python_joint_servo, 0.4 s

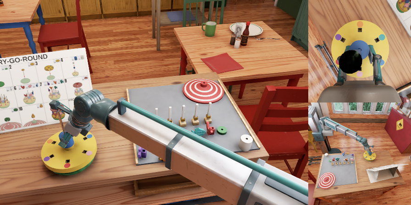R joints 46 91 166 176 11 -60 -21, 720 -631 954, 48 -26 -84, -47 -88 0, 43. Torso joints 643. Base. Camera 526 73 1649, -13 -77 -63, -98 18 -1
arm.servo_j([0.796, 1.585, 0.166, 0.176, 0.194, -1.039, -0.359])
arm.gripper.move(0.043)
torso.move(0.643)
base.move(0.000, 0.000, 0.000)

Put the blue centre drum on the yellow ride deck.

arm.servo_j([0.796, 1.584, 0.166, 0.176, 0.194, -1.036, -0.359])
arm.gripper.move(0.056)
